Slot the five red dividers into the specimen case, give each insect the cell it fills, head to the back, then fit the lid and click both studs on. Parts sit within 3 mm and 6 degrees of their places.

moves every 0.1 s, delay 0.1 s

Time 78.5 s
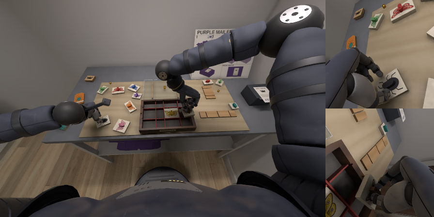C554 R530607326509590458598500520001t515535624i516557625m506545563r490543556l478542551e567524320 L421617319500600500548500413015t515474624i515432626m507457574r490460566l479461560e365553255

R497509487499507500500
R499505495t501508498i501493497
Rt501505499i501495499l501499500
Rm500500502r500499501l501499501
Rr500499502l501499502
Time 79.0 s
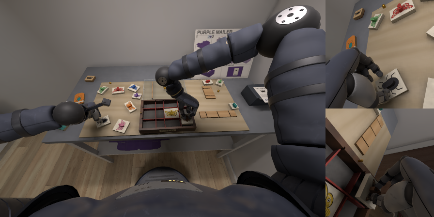C554 R529610319503590457600500507002t515535624i516558625m506545563r490543556l478542551e566525320 L421617319500600500548500412015t515474624i515432626m507457574r490460566l479461560e365553255

R500501500m500500503r500499502
R500503500499501499500
R501505500499501498500
R501506499
R501505499
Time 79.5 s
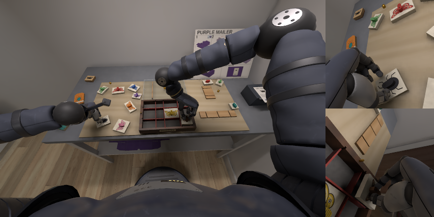C554 R529612319504590456600498506002t515534624i516558626m507545566r490542559l479541553e565526321 L421617319500600500548500412015t515474624i515432626m507457574r490460566l479461560e365553255

R502504498
R503504498
R502505499
R500506500
R499506500
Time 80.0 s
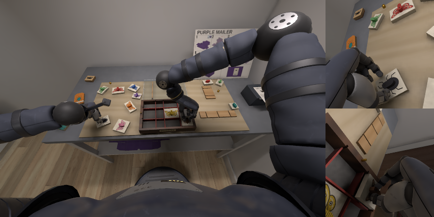C554 R530614318504590456600498506002t515534624i516558626m507545566r490542559l479541553e566528321 L421617319500600500548500412015t515474624i515432626m507457574r490460566l479461560e364553255

R499505500
R500505500
R500506500
R500506500
R500505500
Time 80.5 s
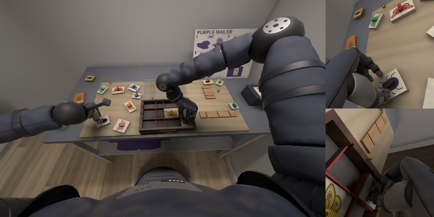C554 R529618318504590456600498506002t515534624i516558626m507545566r490542559l479541553e565530322 L421617319500600500548500412015t515474624i515432626m507457574r490460566l479461560e364553255

R500505500
R500504500
hold
hold
Rt501504499i501495498r500500501l500500501 L501508499t500498500i500503499
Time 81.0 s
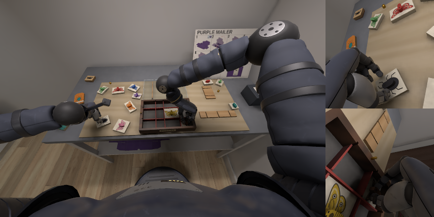C554 R529620318505590456600498506002t515534624i516558626m507545566r490542559l479541553e564531322 L421617319500600500548500412015t515474624i515432626m507457574r490460566l479461560e365553255

R500499500t500502499i500498499 L501515499t500496501i500506500
Rt500499500i500501500r500500499l500500499 L500512500t500496500i500505500
R500498500t500498500i500502500r500500499l500500499 Lt500495500i500504500
R500496499t500497500i500503500 Lt499495500i500506500
R500493499t500496500i499504500
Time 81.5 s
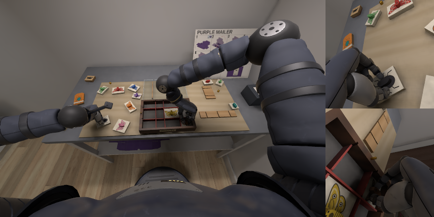C554 R529619318504590456600498506004t515533624i516559626m507545566r490542558l478541553e564531322 L421621319500600500548500412007t515470624i516438625m507457574r490460566l479461560e365555256

R501488501501499500500i499506500m500500502r500500502l501499502 Lt500495500i501506500
R504483502501495500500m500501503l501499504 Lt500498500i500502500
R511485504502485500500m500500502l500500503 Lt501495498i501506498m500500499l500500499
R519490506503474501500i499500500m500500502r500500502l500500503 Lt501490496i502510496m500500497r500500497l500500497
R525493508504467502500m500500502e517480490 L500497499t501488496i502512496l501500497
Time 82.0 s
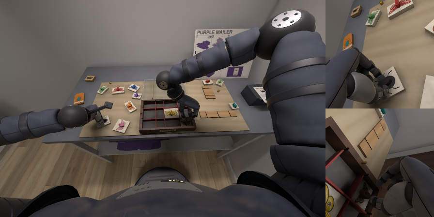C554 R532613319509590458599498517011t515529624i515565626m507545569r490542560l478540556e567526321 L421621319500600500548500412002t515466625i516442626m507457574r490460566l479461560e365555256

R529495510505463503500r500500502 L501492499i502511496m500500497r500500497
R530496510505461503500m500500502r500500502l500500501 L501484500m500500497r500500497l501499498
R530497509505460504500r500500502l500500501e545492481 L503478500500501500500m500500497l501500498
R530498509504460505500m500500502e566512476 L514476502500507500500m500500497r500500497l500500498
R531499509503461505500r500499501e581528466 L527477504500514501500m500500497r500500497l500500498
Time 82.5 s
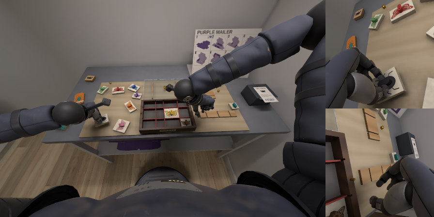C554 R548610326526594479564499576011t515529624i515565626m507545572r490542564l478540558e583517313 L421615319500600500548500412001t515466624i517443625m507456569r490460561l479460555e365553255

R533500510502461505500m499499501r500499501l501499501e581526450 L543483505500523501500
R532500510502461506500r500499501e576521433 L553489506500528500500t502488496m500500497r499499498l500499498
R530500509501463506500m500499501r500499501e566525424 L554493506500529500500
R529500509500465505500 L551495506500528500500
R526501509500468505500r500500501 L547497506500526499500t502489497m500499498r500499498l500499499
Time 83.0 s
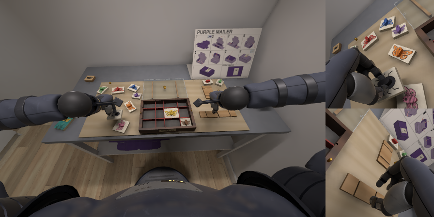C554 R564610332524597501497500600010t515529624i515564626m506544573r490540565l479539560e624530285 L444607322499600500507500400000t515465624i517443626m507456565r490459558l479460552e370551270

R524502509499471505500e526547438 L543498505499523499500e516495528
R523502509499472504500 L540498505500521499500
R524502509498473504500 L539498505500521499500r500498499
R523501508498473503500 L539499505500522499500
R523502508498472503500e501506492 L539500505500522500500e522496524
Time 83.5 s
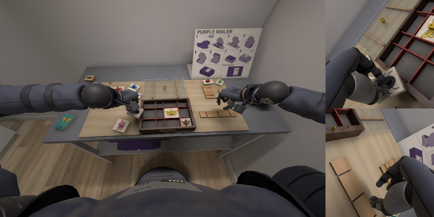C554 R576611337513599508444500583010t515529624i515564626m507544574r490540566l479539560e638550255 L468605325499600500464500407001t515465624i517443626m507455563r490458556l478459551e380549285

R523503509498472503500 L540500505500522500500e524495524
R524502510497472503500e499491513 L541499505500522499500e525496523
R524503509496470502500 L543500505500523499500
R526504510496466502500 L548501506500526499500
R527505512496463501500e489488544 L554501507500529499500
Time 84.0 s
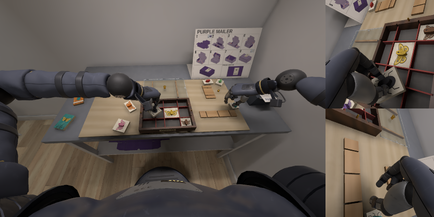C554 R589612342504600507410500543010t515529624i515564626m507544574r490540566l479539560e637548258 L490605328499600500428499431001t515465624i517443626m507455563r490457556l478459551e394546299

R524506512496466501500e488504543 L557503507500531499500
R521508509496471501500 L556505507500530499500
R515508506497479500500 L549506506501526499500
R509506504498487500500 L539507504501521499500
R504504501499494499500 L525508503500515500500
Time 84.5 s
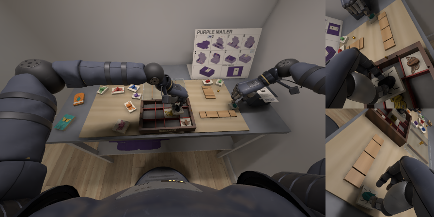C554 R601616347499600501401499488010t515529624i515564626m507544574r490540566l479539560e630547278 L520608332500600500402499478001t515465624i517443626m507455563r490457556l478459551e418550312

L514508501500509500500
L506505500
hold
hold
hold
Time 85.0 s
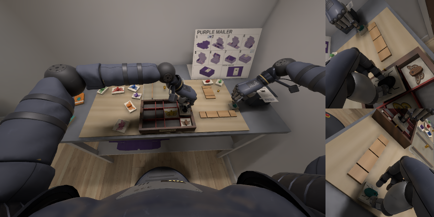C554 R602617347500600500401500483010t515529624i515564626m507544574r490540566l479539560e629547281 L528611333499600500400499493001t515465624i517443626m507455563r490457556l478459551e427554314

Rt500497500i500503500 L499501500501498498500
L500503500501496496500
Rt500498500 L500505500501496497500
L500505500500498498500
L500505500
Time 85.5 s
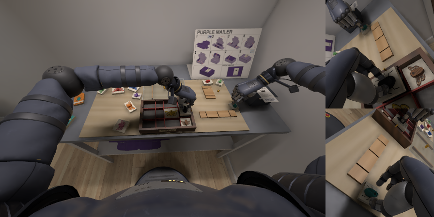C554 R602617347500600500401500483014t515526624i515567626m507544574r490540566l479539560e629547281 L528612333503600501401503489001t515465624i517443626m507455563r490457556l478459551e425555314

L501505500
L501505500
L501505500
L500505500
L499505500
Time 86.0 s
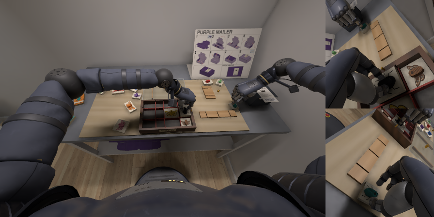C554 R602617347500600500401500483014t515526624i515567626m507544574r490540566l479539560e629547281 L528615334504600501401504489001t515465624i517443626m507455563r490457556l478459551e426557314

L499505500e500500500
L499506500e500499500
L500505500
L500506499
L500505499
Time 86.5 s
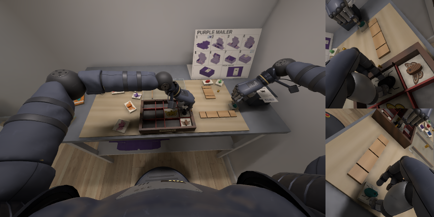C554 R602617347500600500401500483014t515526624i515567626m507544574r490540566l479539560e629547281 L528618334504600501401504489001t515465624i517443626m507455563r490457556l478459551e426558314

L500504500
L500503500
hold
L500500500
hold
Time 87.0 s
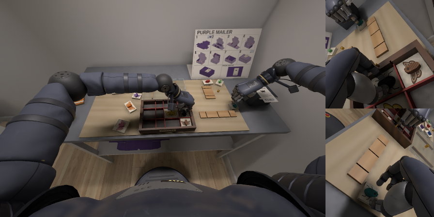C554 R602617347500600500401500483014t515526624i515567626m507544574r490540566l479539560e629547281 L528620333504600501401504489001t515465624i517443626m507455563r490457556l478459551e426560314

Rt500502500i500498500 Lt503489497
R500505500t500506500i500494500 Lt501495499i500505499
R500513500i500494500 L500499500t500501500i500499500
R500513500t500505500i501493500 Lt500502500i500499500
R500506500t500505500i501493500 L500499500t500503500i500498500
Rt500504500i501493500 L499497500t500503500i500497500
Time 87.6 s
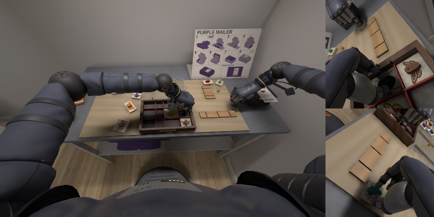C554 R602621347500600500401500483005t515532624i515561626m507544574r490540566l479539560e629548282 L528620334504600501401504489004t515467625i516442626m507455563r490457556l478459551e426559313

L499494500t500504500i499494500m500500502r500502502l500501502
Rt500504499i501494498r500500499 L499490500500499500500t500502500m500500504r500501504l501503503
Rt501509497i502490496m500500497r500500497l500501498 L497484501500497501500m500501504r500503504l501502505
Rt501513496i502488495l501500497 L488484505500489501500m500501507r500501505
Rm500500497r500500497l501500497 L477488510500479500500m499500504r500500504l500500503
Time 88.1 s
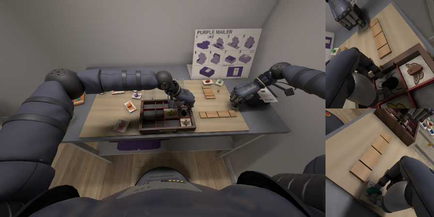C554 R602621347500600500401500483001t515534625i516556626m506544573r490540565l479539559e629548282 L528615334504600501401504487010t515471624i515435626m507456566r490459559l479461555e425557314

R499498500m500500497r500500497l501500497 L466492514500470500500m499499504r500500504
R499495500m500500497r500500497 L460494517500464500500m500500502r500500502l500500502
R499488500t502512496m500500497r500500497l500500498 L458496518499462500500m500500502r500500502
R500480500m500500497r500500497l500500498 L458497519499461501500m500500502r500500502l500500502e479497492
R490477500 L458498519499461501500m500500502e485498493
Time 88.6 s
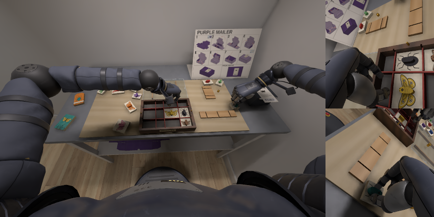C554 R602619347500600500401500483001t515534625i516556626m507544568r490540560l479539555e629548281 L509611341503600502424504436010t515471625i515435626m506456572r490459565l478461559e411551309

R476479500500501500500m500500497r500501498l500501498 L458499518500461501500e488502494
R460483499 L458500518499461501500e492503496
R449488499500501500500 L457501519499460500500e494502497
R444492500500502500500m500501498r499501499l500501499e494493510 L457501519499460500500e498501498
R442495500e492492514 L457502519499461501500e499501501
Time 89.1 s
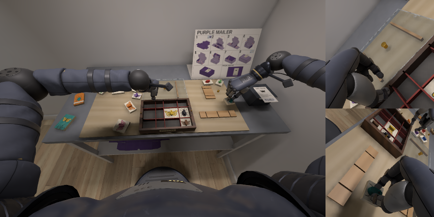C554 R586609347500600500401500484001t515534624i516556626m507544564r490541557l479540552e629545281 L486610352501600502487502401010t515471625i515435626m506456574r490460566l478461560e404552306

R442495499500501501500e489491517 L457502519499461501500e503501500
R442496499500502501500r500501499l500501499 L457503519499461501500e504503502
R443497499 L458503519499461501500e506505503
R443498499500502500500 L458503519499461500500e506505503
R442499500 L458504518499460500500e508505504
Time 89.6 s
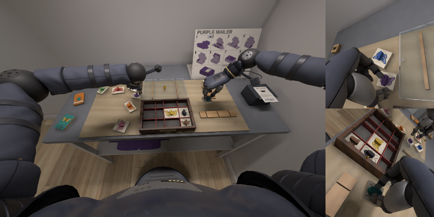C554 R555606346500600500401500487001t515534624i516556626m507545563r490542556l478542551e622540291 L462611362500600502557502418010t515471625i515435626m506456574r490460566l478461560e404553306

R442499500500502501500 L457504518499460500500e510506505
R442499500 L458505518499461500500e511508505
R442500499501501501500 L458506518499462500500e512508505
R442502499501502500500 L461507517500465500500e514507506
R443503500500502500500 L466507515500469500500e515504506
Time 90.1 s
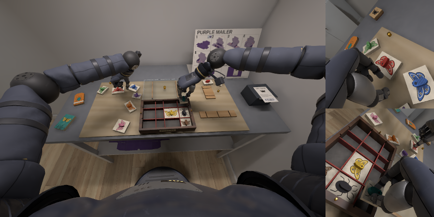C554 R523606346500600500400500490001t515534624i516556626m507545563r490542556l478542551e607535306 L439613371500600500598500479010t515471625i515435626m506456574r490460566l478461560e409557308

R447504500 L475507510500477500500e514504506
R455505499501501501500 L483507507500485501500
R467506500501502501500 L491505504500492501500
R480508500 L497502501
R491507500 L500500500501499500500
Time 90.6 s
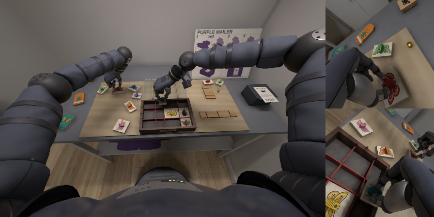C554 R497609345500600500400500493001t515534624i516556626m507545563r490542556l478542551e587533317 L426617377500600499598500517010t515471625i515435626m506456574r490460566l478461560e415559310

hold
hold
hold
hold
R500500500 Lt500503500i500498500
R500502500500502501500
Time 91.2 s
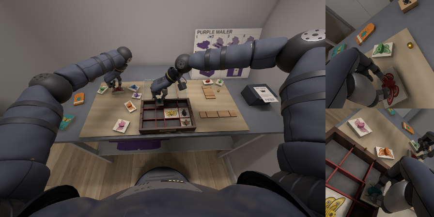C554 R494610345500600500400500493001t515534624i516556626m507545563r490542556l478542551e585534318 L426617377500600500598500518010t515471625i515435626m506456574r490460566l478461560e415559310

R500504500499503502500
R501505500
R500505501500501501500
R500505501
R500505501
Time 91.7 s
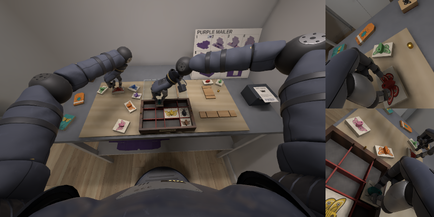C554 R494613345498600499400498497001t515534624i516556626m507545563r490542556l478542551e586536318 L426617377500600500598500518014t515474625i515433626m506456574r490460566l478461560e415559310

R500505501
R500505500
R500505500
R500505499
R500506499
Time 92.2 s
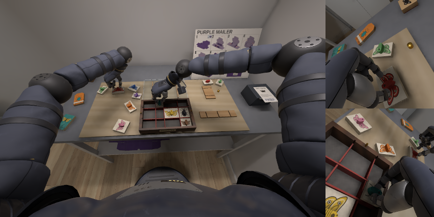C554 R494616346498600499400498497001t515534624i516556626m507545563r490542556l478542551e586538319 L426617377500600500598500518014t515474625i515433626m506456574r490460566l478461560e415559310

R500506499
R500505500
R500505500
R500505500
R500504500
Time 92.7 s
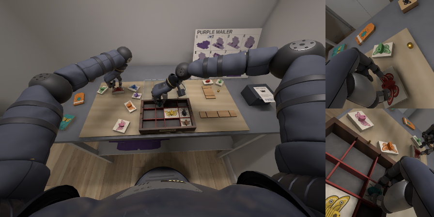C554 R494619345498600499400498497001t515534624i516556626m507545563r490542556l478542551e585540319 L426617377500600500598500518014t515474625i515433626m506456574r490460566l478461560e415559310

R500502500
hold
hold
Rt502508498i501492498 L501508500t500494500i500507500
R500499500t500502499i500498499 L501515500
Rt500499500i500501500 L501512500t500494500i500508500
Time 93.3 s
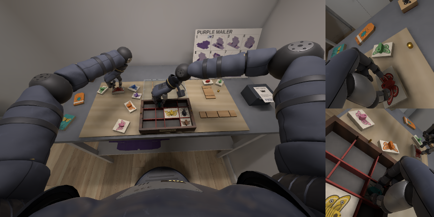C554 R494620345498600499400498497001t515534624i516557626m507545563r490542556l478542551e585540319 L426618377500600500598500518012t515473625i515435626m506456574r490460566l478461560e415560310

R500498500t500498500i500502500 Lt500495500i501508500
R500496500t500497500i500503500e497492500 L500500500500501500500t500495500i501508500
R500493500t500496500i499505500m500500501e499491499 Lt500497500i501502499
R503488501500503499500t500493500i499509500m500500502r500498503l500499501e503490497 Lt500495498i501508497r500500499l501500499
R507484503499507500500t500496500m500499507r500498506l501498505e506486495 L501500500t501490497i502511496m500500497r500500497l501499498
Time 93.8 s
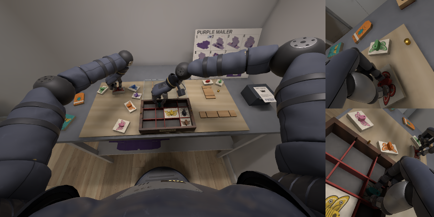C554 R494618346498600499400498497007t515530624i516561626m507545563r490542556l478542551e585538319 L427621377500600500598500517002t515467625i516443627m506456574r490460566l478461560e416561310

R517485508498517500500i500504499m500499504l500498504e511479491 L501497500t501486495i502513495l501500497
R526490513497528500500m500499506l501499506e514473487 L501493500i502510496m500500497r500500497l501500497
R534494517496535501500m499500505r500500502e513467484 L500484500t502485495m500500497r500500497
R535496518496537502500m499500505r500500502l501499504e501458484 L500478499i501508497m500500497r500500497l500500498
R529497514497531502500m500500502r500500502l500500502e490459487 L503481497500504500500
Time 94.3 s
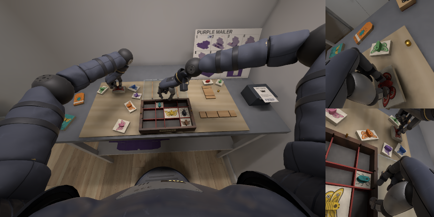C554 R505612351497600496406498535014t515526624i515568625m506543571r490540562l479540558e591525313 L427618377500600500598500517002t514469625i517447626m506456570r490460562l479461556e415560310

R520498509497522501500m500500502r500500502l500500501e489471491 L507489494500509500500m500500497r500500497l500500498
R516499508498517500500m500500501r500500502e498487494 L509493493500511500500e490492497
R516499508499517501500e507497495 L509493493500510500500t503485496m500500497r500499497l500499498e491489497
R518499508498518501500e512503495 L512492492500512500500e491488497
R523499511498524502500e528518493 L519493487499520500500m500500497r499499498l500499498e487490494
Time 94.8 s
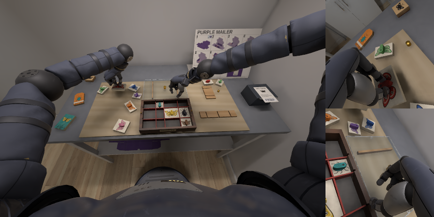C554 R517611357491599494431498572014t515526624i515568625m506543574r490540565l479539559e590514308 L431611374500600500600500503002t515469625i516447626m506456566r491459558l479460553e411555309

R528499514498530503500e542535490 L525494482499528500500e483492492
R534499516499535504500e543543488 L530495478500533500500e481492491
R538499518499539504500e536545488 L534494475500537500500m500499499r500498499l500499499e482492490
R540499519499542504500e525537490 L536495474500539500500e484493491
R540501518500542505500e514521493 L536497474499540499500e486494490
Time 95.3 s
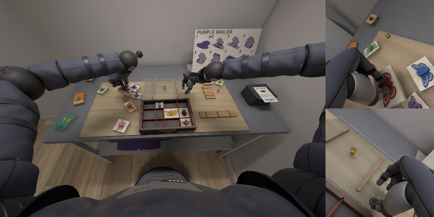C554 R532610365482598498482499598014t515526624i515568625m506543574r490540566l479539559e609531303 L444608364499600500587501451003t515469625i516447626m506456563r490458556l478459551e402550305

R539501518501542505500e504510498 L535497474499540499500e485498492
R538501518501542504500e498506503 L535497473500540499500e486502493
R537502517502541504500e495504506 L536498473500540499500
R537503517502541503500e490503510 L536499474500540500500
R537503518503542503500e488505512 L536499474500540500500
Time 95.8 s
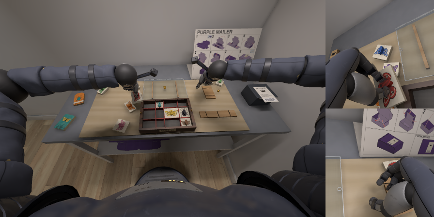C554 R554610376478596516558499582014t515526624i515568625m506543574r490540566l479539559e612538302 L465606350500600500529500404003t515469625i516447626m506455562r490457556l478459551e395548300

R537504518504542503500e485506514 L536499474499540499500
R536504518504542502500e482507516 L536499475499540499500
R536504518504542501500e478507518 L536500475499541499500
R535505519504542500500 L537501474499541499500
R535506519504541499500 L537501474500540499500
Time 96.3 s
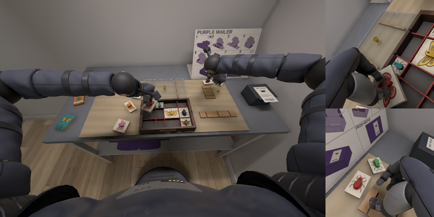C554 R576612387494593535599500516014t515526624i515568625m506543574r490540566l479539559e604542309 L485606336499600500454499411003t515469625i516447626m506455562r490457556l478459551e394547299

R533507518504538499500 L537502475500540499500
R529507516504534499500 L537503475499540499500
R522507512503526499500 L534504477499537499500t503484495i501507497
R515507508502518498500 L529505480499532499500
R509505504502510499500 L522507484499525499500e520504510
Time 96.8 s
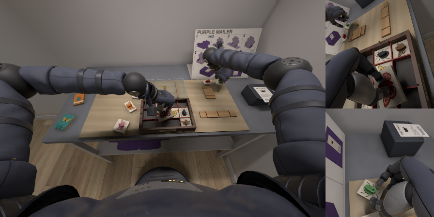C554 R593616396520591536587500451014t515526624i515568625m506543574r490540566l479539559e587551319 L504607322499600500406500466003t515469625i516447626m506455562r490457556l478459551e403548305

Re493501503 L515508490500516500500
L508506495500508500500
R500499500500500499500 L503503497
L500501499500501499500
L500500500
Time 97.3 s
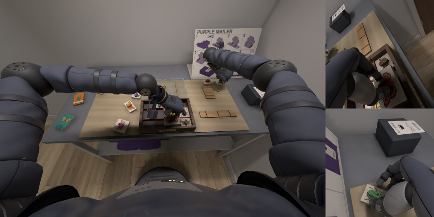C554 R596617397524590536582500443014t515526624i515568625m506543574r490540566l479539559e583553320 L512610317500600500400500493003t516469625i516447626m506455562r490457556l478459551e409549309

hold
L502499500499499501500
L503499500499498501500
L504500500500498501500
L502503500
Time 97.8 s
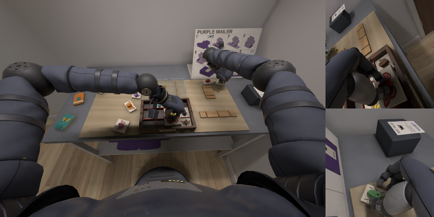C554 R596617397525590536582500443014t515526624i515568625m506543574r490540566l479539559e583553320 L513610317500600499400499492003t516469625i516447626m506455562r490457556l478459551e410549309

L500505500
L499505500
L500505499
L500505498
L500505498
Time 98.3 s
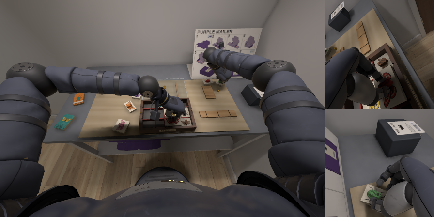C554 R596617397525590536582500443014t515526624i515568625m506543574r490540566l479539559e583553320 L513612317499600499400499491003t516469625i516447626m506455562r490457556l478459551e411550309

L500505499
L500505500
L500505500
L500506500
L500506500
